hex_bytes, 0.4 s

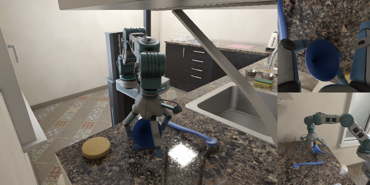R 21 387 536, -5 98 17, -96 0 -28, 106, tips 0 -61 157, 118 0 143, 0 64 157, -117 0 144. Camera 450, -1 40 92, 100 3 0

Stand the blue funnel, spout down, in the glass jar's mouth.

7FE8027E97F08168036E38008008007A080083F8007F3800873800857
